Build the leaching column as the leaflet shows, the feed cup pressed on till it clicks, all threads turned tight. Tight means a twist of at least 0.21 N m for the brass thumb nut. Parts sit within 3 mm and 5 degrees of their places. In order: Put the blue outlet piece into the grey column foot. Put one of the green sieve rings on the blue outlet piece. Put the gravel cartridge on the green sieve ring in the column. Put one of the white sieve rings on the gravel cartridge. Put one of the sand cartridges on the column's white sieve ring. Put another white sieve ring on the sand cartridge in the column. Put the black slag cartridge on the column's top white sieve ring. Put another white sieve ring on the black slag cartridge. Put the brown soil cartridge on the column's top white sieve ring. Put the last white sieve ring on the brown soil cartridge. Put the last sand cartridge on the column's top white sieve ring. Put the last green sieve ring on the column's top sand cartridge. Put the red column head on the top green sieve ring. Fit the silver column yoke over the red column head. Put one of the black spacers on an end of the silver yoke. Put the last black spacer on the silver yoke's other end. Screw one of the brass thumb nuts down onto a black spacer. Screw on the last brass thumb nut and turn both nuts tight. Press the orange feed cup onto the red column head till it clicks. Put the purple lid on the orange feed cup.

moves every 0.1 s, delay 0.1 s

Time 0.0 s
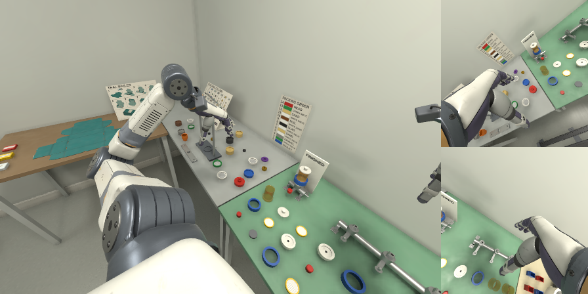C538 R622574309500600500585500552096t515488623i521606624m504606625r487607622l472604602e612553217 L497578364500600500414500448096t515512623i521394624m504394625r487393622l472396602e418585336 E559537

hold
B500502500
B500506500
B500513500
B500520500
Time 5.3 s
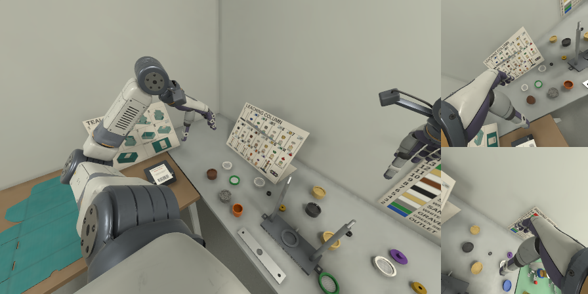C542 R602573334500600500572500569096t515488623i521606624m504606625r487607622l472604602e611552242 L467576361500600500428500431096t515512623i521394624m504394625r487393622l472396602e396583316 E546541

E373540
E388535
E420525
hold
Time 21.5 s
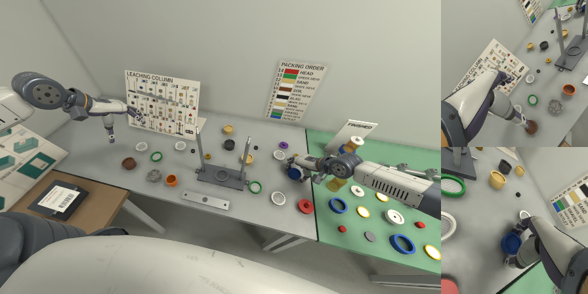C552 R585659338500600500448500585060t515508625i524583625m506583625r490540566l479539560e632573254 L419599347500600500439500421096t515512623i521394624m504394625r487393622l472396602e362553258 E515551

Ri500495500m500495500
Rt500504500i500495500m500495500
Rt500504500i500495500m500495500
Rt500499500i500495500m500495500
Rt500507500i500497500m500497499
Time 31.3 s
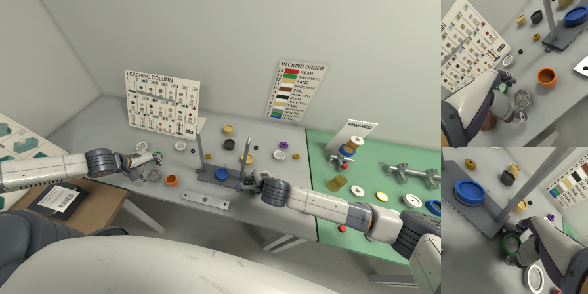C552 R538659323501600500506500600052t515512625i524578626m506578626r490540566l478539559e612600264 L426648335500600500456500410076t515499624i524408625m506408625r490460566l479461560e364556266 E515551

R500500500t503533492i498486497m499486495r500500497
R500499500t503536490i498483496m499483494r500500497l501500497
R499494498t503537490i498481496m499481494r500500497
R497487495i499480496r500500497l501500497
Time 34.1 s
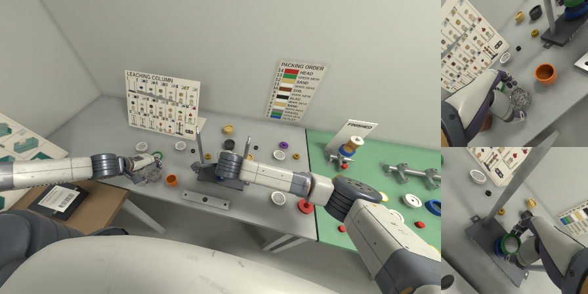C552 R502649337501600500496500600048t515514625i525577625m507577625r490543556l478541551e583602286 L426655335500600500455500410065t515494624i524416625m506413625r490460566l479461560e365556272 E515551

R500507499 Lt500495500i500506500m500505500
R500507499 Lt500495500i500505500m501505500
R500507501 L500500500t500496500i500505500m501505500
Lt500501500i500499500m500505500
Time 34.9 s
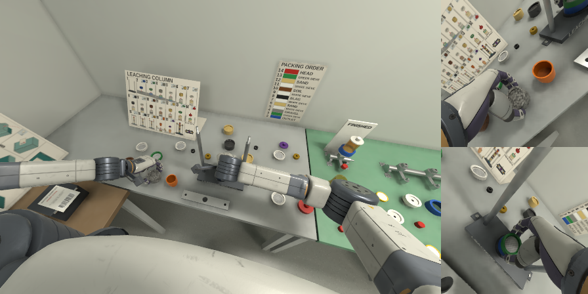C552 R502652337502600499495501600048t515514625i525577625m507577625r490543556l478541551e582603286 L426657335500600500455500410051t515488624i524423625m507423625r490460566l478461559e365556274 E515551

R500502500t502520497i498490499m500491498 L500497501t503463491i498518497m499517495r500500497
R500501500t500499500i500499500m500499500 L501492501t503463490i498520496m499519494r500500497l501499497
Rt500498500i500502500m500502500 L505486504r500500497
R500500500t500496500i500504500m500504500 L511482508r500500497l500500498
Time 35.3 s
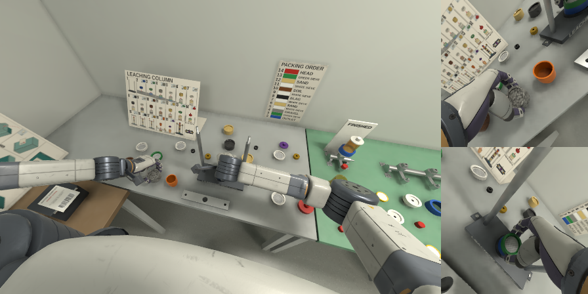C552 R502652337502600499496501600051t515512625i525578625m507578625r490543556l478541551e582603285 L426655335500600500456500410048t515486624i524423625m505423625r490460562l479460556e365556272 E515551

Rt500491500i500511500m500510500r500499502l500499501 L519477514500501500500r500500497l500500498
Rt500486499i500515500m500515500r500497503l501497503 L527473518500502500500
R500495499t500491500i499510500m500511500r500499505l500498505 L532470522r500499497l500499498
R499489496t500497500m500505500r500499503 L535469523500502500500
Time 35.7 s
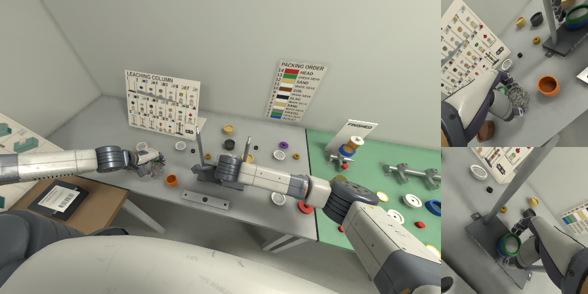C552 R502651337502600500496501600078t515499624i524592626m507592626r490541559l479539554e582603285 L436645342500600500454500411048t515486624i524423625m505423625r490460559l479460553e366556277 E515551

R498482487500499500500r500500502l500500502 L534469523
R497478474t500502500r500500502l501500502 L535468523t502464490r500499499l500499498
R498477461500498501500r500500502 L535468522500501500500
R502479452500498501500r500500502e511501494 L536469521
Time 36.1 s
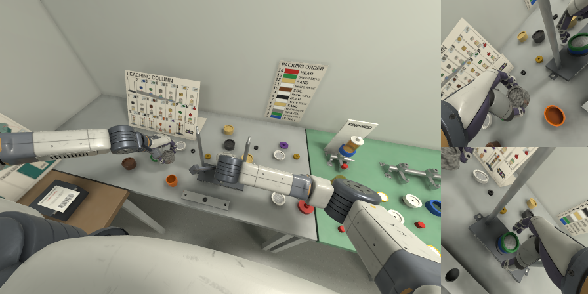C552 R501645330502600500495500600077t515501624i524593625m507593626r490541562l479539557e584602285 L448634350500600500453500412048t515486624i524423625m505423625r490459557l478459552e371554289 E515551

R512484450500498500500r500500502l500500502e518501491 L536469521501502500500r499499499
R523489453500498500500r500500502e527500486 L537469520
R536497463499498500500r500500502e539499478 L538469518
R547505475499497500500l500500501e550494470 L540471516500501500500
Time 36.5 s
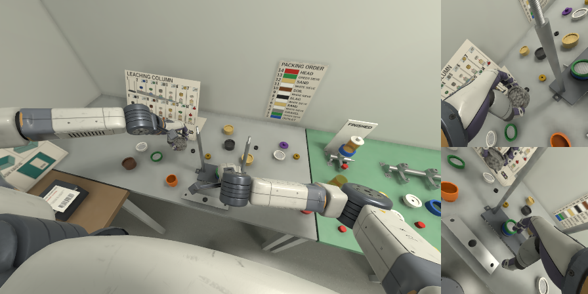C552 R509639310501600500491500600076t515501624i524593625m507593626r490541565l478539559e594603279 L464621359500600500451500413048t515486624i524423625m505423625r490458556l478458551e379550301 E515551

R554510488r500499501e556487465 L543474513
R558513499500498500500r500499501e557482461 L546477510500502500500
R556513510500498500500e550478463 L547481505
R554513520500498500500e543476466 L548486501
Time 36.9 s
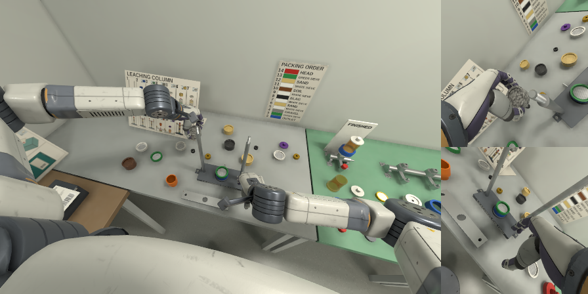C552 R530643309501600500488500599076t515501624i524593625m507593626r490540566l478539559e614596265 L480612363500600500449500414048t515486624i524423625m505423625r490458556l478458551e391546314 E515551

R549510529500498500500e532475475 L549492496
R545508537 L550500491500501500500
R540506543500499500500 L546508485
R536505548500499501500 L540517480
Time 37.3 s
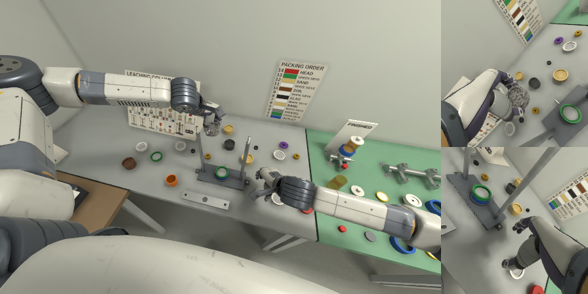C552 R548647322501600500486500599076t515501624i524593625m507593626r490540566l478539559e624588258 L499611360500600500449500414048t515486624i524423625m505423625r490458556l478458551e406544324 E515551

R532505549 L529526475
R530504551e499488512 L518533471500501499500
R529505551e495489517 L506538469
R529505552 L497540469
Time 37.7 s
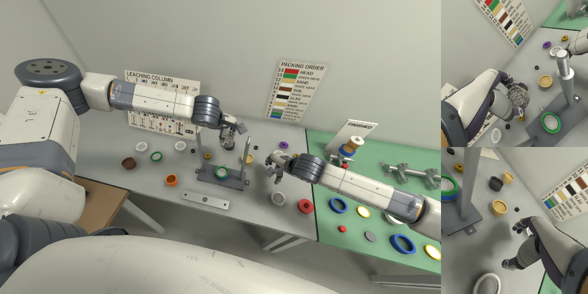C552 R558648339500600500485500599076t515501624i524593625m507593626r490540566l478539559e624583262 L508621351500600500448500415048t515486624i524423625m505423625r490458556l478458551e414552328 E515551

R528507550 L491538471
R526507546 L488533476e494521496
R523507537 L488527481e494515496
R517505527 L491519486
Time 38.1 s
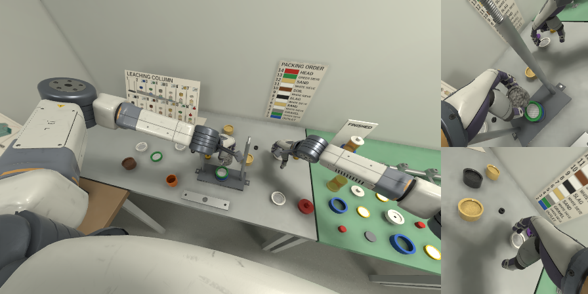C552 R569651358500600500485500599076t515501624i524593625m507593626r490540566l478539559e620582269 L504635340500600500448500415048t515486624i524423625m505423625r490458556l478458551e412560327 E515551

R511504517 L494511491
R507502510 L496507495
R503501505 L497504498t501464490i498520495m501518495r500499499
hold
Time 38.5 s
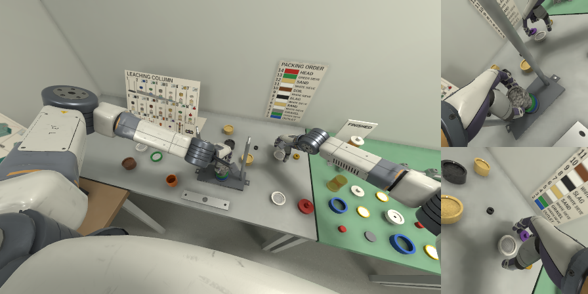C552 R573652364500600500485500599076t515501624i524593625m507593626r490540566l478539559e618582271 L502640337501600500448500415048t514486624i524423625m506423625r490458556l478458551e411563326 E515551

hold
hold
R500510500t500505500i500495500m499495500 L500507499
R500518500500500499500 L499514499499500500500t505463490
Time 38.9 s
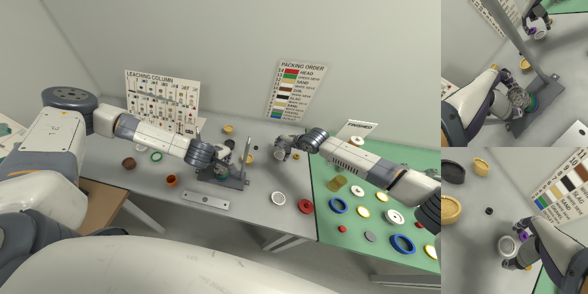C552 R573653365500600500486500599074t515502624i524592625m507592626r490540566l478539559e618583272 L502640337501600500448500415048t512486624i524423625m507423625r490457556l478458551e411563326 E515551

R499520500m500495500 L499516499
R499513501t500504500i500495500m500495500 L500511500
R500507500t500504500m500495500 L501509499
R500503499t500504500i500495500m500495500 L501509499
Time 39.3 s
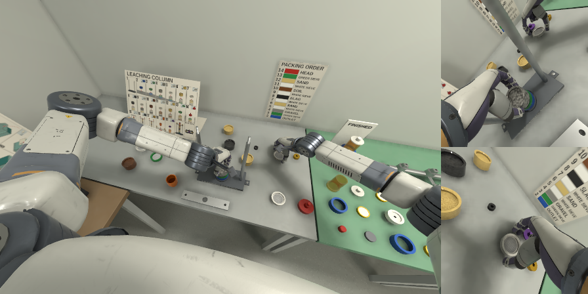C552 R573659365501600500485500599062t515508624i524585625m506585626r490540566l478539559e616586272 L502645336501600499448500415048t513486624i524423625m507423625r490457556l478458551e411566326 E515551

R500501500t500504500i500495500m500495500 L500509499
Rt500504500i500495500m500495500
R500501501t500504500i500495500m500495500
Rt500504500i500495500m500494500
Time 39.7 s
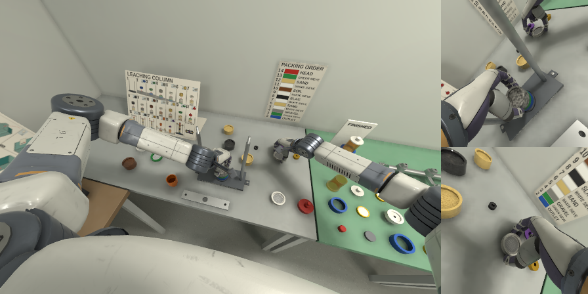C552 R573659365501600500485500599052t515512624i524579626m506579626r490540566l478539559e616586272 L502646337501600500448500415048t513486624i524424625m507423625r490457556l478458551e412567326 E515551

Rt500499500i500495500m500499500 Lt506463490
Rt500507500i500497500m500497499
Rt501522497i499492499m500491497r500501498l501501498
Rt503536492i499486497m500485495r500500497
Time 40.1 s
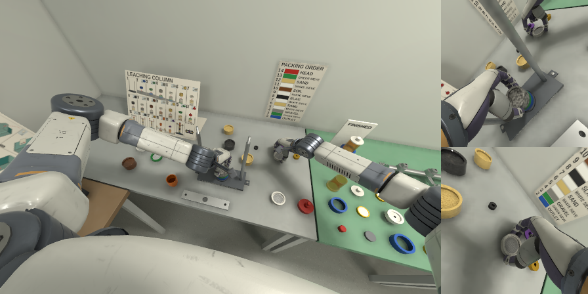C552 R573659365501600500486500599050t515512625i524577626m506577625r490540565l479539559e616586272 L502646337501600500448500415048t514486624i524424625m507423625r490457556l478458551e412567326 E515551

Rt503537490i498484496m500483494r500500497l501501497
R501501501t503537490i498481496m500481495r500500497
Rr500500497l500500498
Rr500500497l500500498
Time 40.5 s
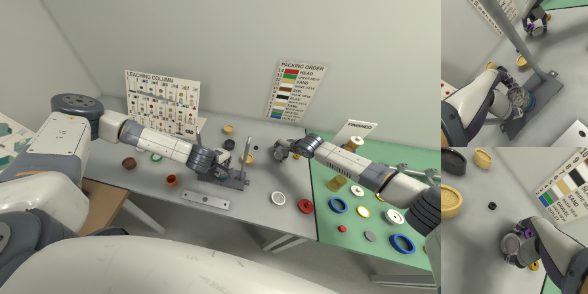C552 R573659365501600500485500599048t515514625i524577625m506577625r490540561l479540556e616586272 L502646337501600500448500415048t514486624i524424625m507423625r490457556l478458551e412567326 E515551

Rm499481494r500500497l500500498
hold
Rr500501497l500501498 Lt507463490i497520496
R500499501 L499504499t503481497i498510498m500509498
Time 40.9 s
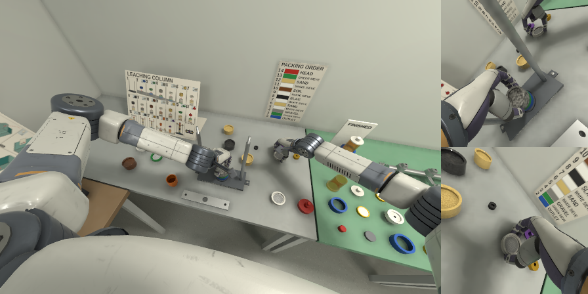C552 R573659365501600500486500599047t515514625i524577625m506577625r490540559l479540554e616586272 L502646337501600500448500415048t514486624i524424625m507423625r490457556l478458551e412567326 E515551

R499494499 L499502499t499500500i501500500m500501500
R495490493r499501499l500501498 L499500499t499502500i500498500m500498500
R489488483e509494492 Lt499504500i500496500m500496500
R482489471e511496488 Lt500509499i499490500m500490500r500501502l500501501
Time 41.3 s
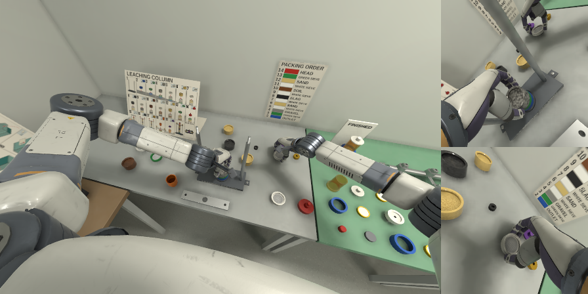C552 R571656360501600500486500599047t515514625i524577625m506577625r490542557l478542551e618585270 L502646336501600499448499415056t513490624i524420625m507420625r490457556l478458551e411567326 E515551

R476489460r500501499e513499483 L500499500t501513500i499483500m500483500r500503503l501503503
R471490454e511503482 L501494501t501509500i500489500m500489500r500502506l501502505
R469489452e509504484 L503485502t501503500i500496500r500501504
R467489452e506505486 L507474506500501500500m499501500l500500502e503481504
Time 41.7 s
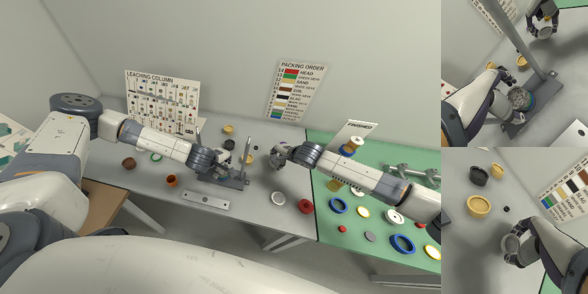C552 R561652345501600501486499599047t515514625i524577625m506577625r490542556l478542551e622585264 L502644337501600499448500415079t514500624i524407625m507407625r490459561l479461555e411566326 E515551

R466490452e503507490 L513463511500502500500t501498500r500500502l500500503e506474506
R466490454e500508493 L518456519500504500500r500500502e509469507
R465491454e497511496 L520455526500505500500r500500502l500500503e510468506
R463491457e492512502 L519459535500506500500r500500502
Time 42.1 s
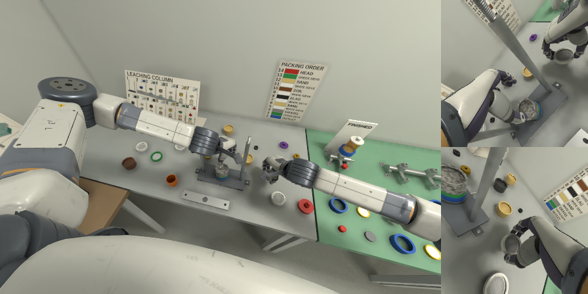C552 R546648325501600501486499599047t515514625i524577625m506577625r490542556l478542551e623588260 L509626345500600499443500418076t515499624i524408625m506408625r490459563l478461558e414555329 E515551

R460491458 L515467545500507500500r500500502
R457490463 L510480552500507500500r500500502l501500501
R453489468 L505493557501507500500
R448488478e462520531 L502504559501506500500e513499505
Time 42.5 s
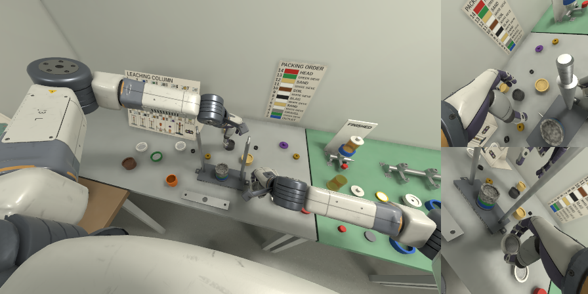C552 R532644312501600501486500599047t515514625i524577625m506577625r490542556l478542551e616595265 L513619362500600499437499423076t515499624i524408625m506408625r490460565l479461560e418548330 E515551

R446487490500500499500e453517538 L500514558501505500500e517505506
R445485502e448512540 L499521556501504500500e520511507
R447483513e446507538 L498529553501504500500e522519507
R454485525e452500533 L498534551
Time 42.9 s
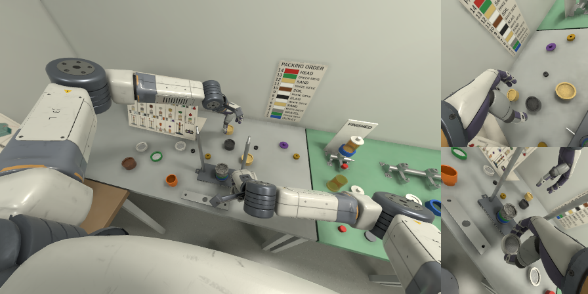C552 R511638311501600501486500599047t515514625i524577625m506577625r490542556l478542551e597600279 L513626384500600499432500427076t515499624i524408625m506408625r490459566l479461560e425551332 E515551

R465488537e463494527 L498538547500502500500
R478493545e475490520 L498540543
R490497548 L498540538
R498501543 L498536531
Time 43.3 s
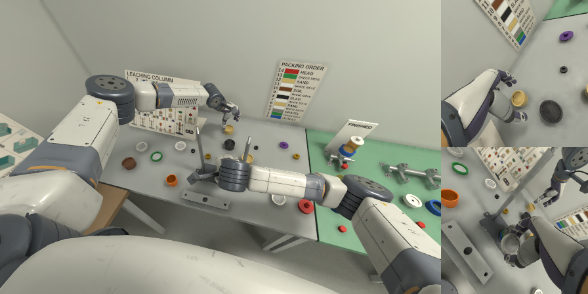C552 R501635327502600500486500599047t515514625i524577625m506577625r490542556l478542551e586597288 L512640401500600499431499428076t515499624i524408625m506408625r490459566l479461560e436563334 E515551

R503502532 L498527521
R503502520 L499518512501499500500
R502500511 L499510507
R501500505500500500500 L500505504
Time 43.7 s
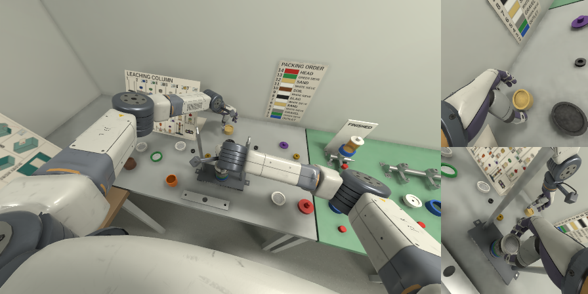C552 R501636337501600500486500599047t515514625i524577625m506577625r490542556l478542551e585596289 L511648408500600500431500427076t515499624i524408625m506408625r490459566l479461560e443571333 E515551

hold
hold
hold
hold
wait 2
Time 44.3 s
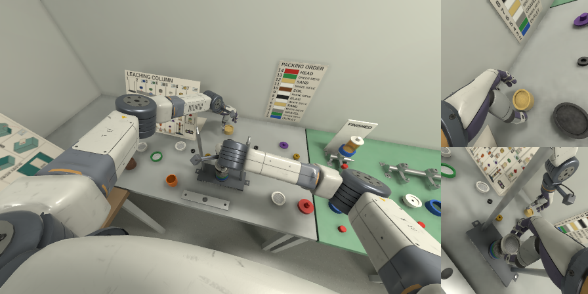C552 R502636337502600500486500599047t515514625i524577625m506577625r490542556l478542551e585596289 L512648408500600500431500427076t515499624i524408625m506408625r490459566l479461560e444572333 E515551

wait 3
R500506499500500499500 L499512499t500494500i500505500m500505500
R500512498500500498500 L499522499
R499514498 L499525499t500494500i500505500m500505500
R500510500 L499516501t500495500i500505500m500505500
R500508501i497480495m501481494r500501500 L499508501t500495500i500505500m500505500
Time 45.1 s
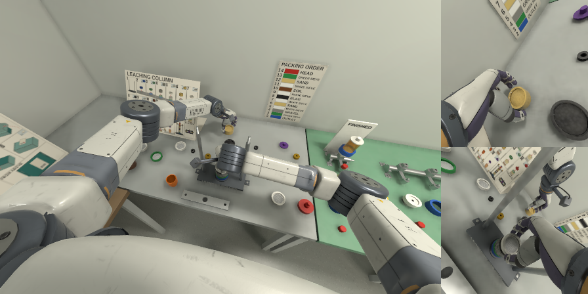C552 R501640336503600500486501599047t515514625i524577625m506577625r490542556l478542551e584598288 L511655407500600500431500427065t515493624i524413625m506413625r490459566l479461560e446577332 E515551

R500506500 Lt500495500i500505500m500505500
R500504500 L501501500t500495500i500505500m500505500
Lt500496500i500505500m500505500
Lt500496500i500505500m500505500
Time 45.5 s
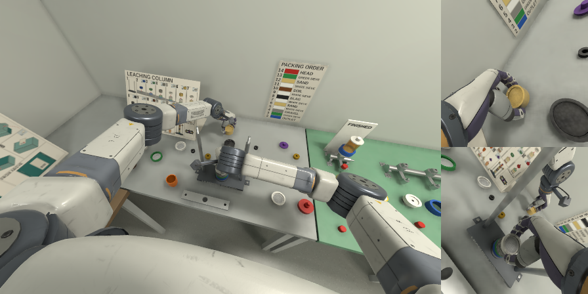C552 R501641337503600500486500599048t515514625i524576625m507577625r490543556l478542551e584598288 L511657408500600500431500427053t515487624i524420625m506420626r490459566l479461560e447578332 E515551

Lt500495500i500502500m500503499
Lt501481497i499508499m500508498r500500498l500500498
Lt502468493i499514498m500514496r500500497
Lt503464490i498517497m500516495l501500497
Rt501520497i499490499m500491498 Lt503464490i498520496m500519495r500500497
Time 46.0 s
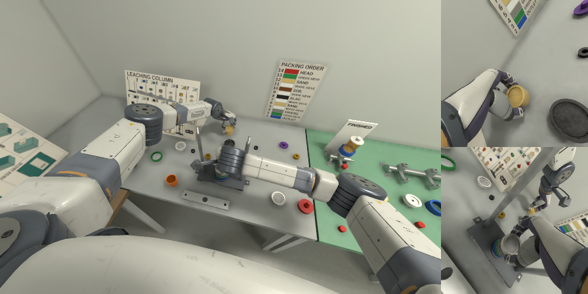C552 R502641337503600500486501599048t515514625i524577625m507577625r490543556l478542551e584598288 L511657408500600500431500427048t516484624i524421625m506421625r490460562l479461557e447578332 E515551

R500501500t500501500i500500501m500499500 Lr500500497l501499497
R500500500t500498500i500502500m500502500
Rt500496500i500504500m500504500 Lr500500497l500500498
Rt500491499i499510499m500510499r500499502l500499501 Ll500500498
Rt500488499i499514499m500514499r500500504l501497503
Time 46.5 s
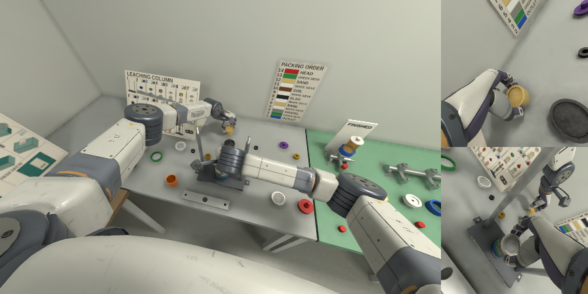C552 R501641337503600500486501599055t515510625i524580626m507580626r490543556l478542551e584598288 L511657408500600500431500427048t516484624i524421625m506421625r490460559l479460554e447578332 E515551

R500493500t500493500i500509500m500509500r500499504l501498505e501494504 Lr500499498l500499498
R499482500t500498500i500503500m500503500r500497504
R497466499t500502500r500498504l500500502
R494453496500498500500r500499504l500500502 Lr500499499l500499499
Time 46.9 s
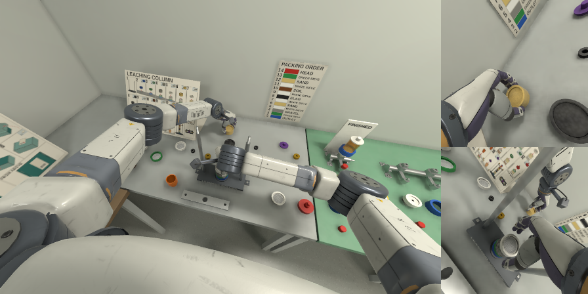C552 R501635336503600500486500599073t515502624i524590625m507591625r490540562l479539556e584595290 L511657408500600500431500427048t516484624i524421625m506421625r490459557l478459552e447578332 E515551

R493444494500495500500e498475514
R494439493500492500500r500500502l500500502e500470515
R499438493500491501500r500500502l500500502e504469513 Lt502464490r499499499
R506439493500491501500
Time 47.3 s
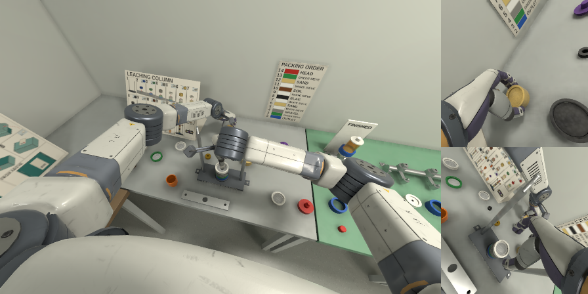C552 R499613334503600501477500597072t515503624i524590625m507591625r490540565l478539558e584585295 L511657408500600500431500427048t516484624i524421625m506421625r490458556l478458551e447578332 E515551

R518444494500491501500l501500502 L500494500
R531450495499491500500 L500483499
R545463497499491500500 L500468493e480472506
R554478498499492501500 L499456483500499500500e470459507
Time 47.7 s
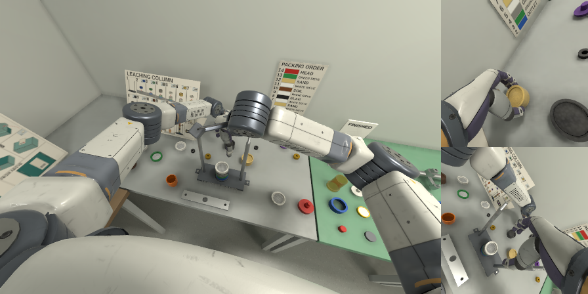C552 R509593332502600501465500594072t515503624i524590625m507591625r490540566l479539560e593576294 L511651407500600500431500427048t515484624i524421625m506421625r490457556l478458551e444573332 E515551

R559497500500492501500 L498450472500498500500
R557516502500493501500 L499451462500497500500
R551532505500493500500 L500455455
R544543506499494500500 L501459451499498500500
